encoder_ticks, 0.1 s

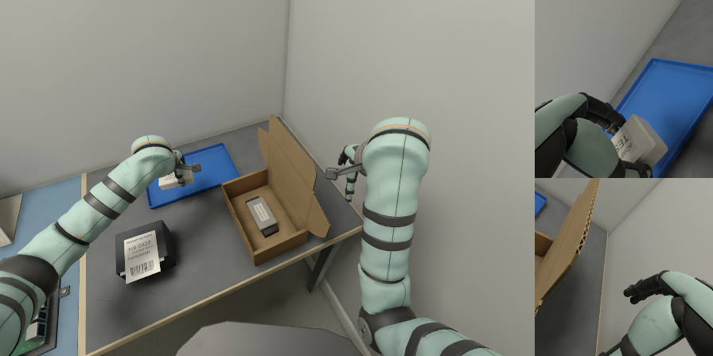R joints 29 -7 -5 124 48 -148 67, 447 -136 246, 0 0 -100, 100 0 0, 81, tips 13 -10 103, 18 89 104, 3 90 105. L joints 29 40 -25 98 47 -94 78, 533 286 118, 0 1 -100, -96 -29 -1, 40, tips 13 -12 105, 17 -65 105, 3 -65 105. Torso joints 315. Base. Camera 102 7 657, 63 5 -77, 7 -100 0
2381,1967,1990,3464,2589,360,2806,81,13,-10,103,18,89,104,3,90,105,2380,2500,1765,3168,2583,978,2939,40,13,-12,105,17,-65,105,3,-65,105,315,0,0,2048

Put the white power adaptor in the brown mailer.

2381,1967,1990,3464,2589,360,2806,81,13,-10,103,18,89,104,3,90,105,2381,2505,1742,3194,2613,1016,2858,25,15,-42,96,17,-45,100,3,-52,102,314,0,0,2048
